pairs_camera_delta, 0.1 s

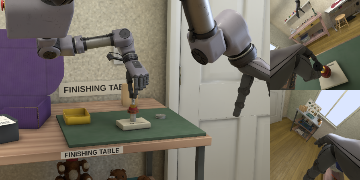R 298 49 1028, 0 98 20, 96 -5 27, 96, tips 15 -12 123, 26 105 124, 5 106 125, -16 106 122, -40 102 103. L -3 17 1757, 0 98 19, -49 -17 86, 15, tips 15 -24 125, 22 -65 126, 5 -44 74, -11 -40 66, -27 -38 60. Base. Camera 524, 0 -98 -20

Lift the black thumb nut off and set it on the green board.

R: position x=+0 y=+0 z=+0 rotation rx=-0.1 ry=+0.0 rz=+0.0 | L: position x=-2 y=+0 z=+2 rotation rx=+0.0 ry=-26.2 rz=-5.9 grip=-15 thumb thumb_x=+0 thumb_y=-12 thumb_z=-3 index index_x=-1 index_y=+12 index_z=-4 middle middle_x=+0 middle_y=+0 middle_z=-3 ring ring_x=+0 ring_y=+0 ring_z=-3 little little_x=+0 little_y=+0 little_z=-3 | base forward=+0 left=+0 turn_left=+0.0
